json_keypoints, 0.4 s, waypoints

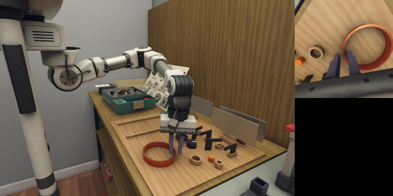R 494 -358 889, -1 0 -100, -74 67 1, 19. Base. Camera 139 -685 1217, 56 78 -29, 81 -58 1
{"arm": {"points": [495.9, -358.0, 1009.1, 508.7, -371.4, 889.0, 480.1, -345.4, 889.2]}, "base": [0.0, 0.0, 0.000]}

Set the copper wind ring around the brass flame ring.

{"arm": {"points": [495.9, -357.8, 999.0, 508.8, -371.2, 878.9, 480.2, -345.3, 879.1]}, "base": [-0.2, 0.2, 0.000]}
